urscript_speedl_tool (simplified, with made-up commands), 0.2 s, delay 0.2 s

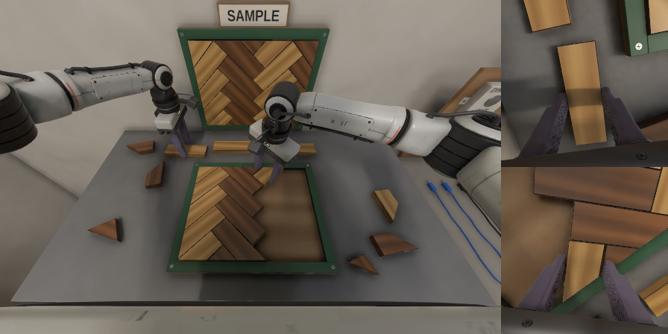R 47 457 342, -6 100 7, -70 -9 71, 54. L -238 472 464, 0 100 0, -6 0 -100, 49. Base. Head 0 52. Camera 499, 0 78 62, 100 0 0

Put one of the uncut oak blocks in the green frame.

right: speedl(in_tool([0.000, 0.018, -0.003, 0.00, 0.00, 0.00]), a=5)
right: rq_move(147)
left: speedl(in_tool([0.005, 0.003, -0.094, 0.00, 0.00, 0.00]), a=5)
left: rq_move(178)
set_base([0.000, 0.000, 0.00])
set_head([0.00, 0.00])
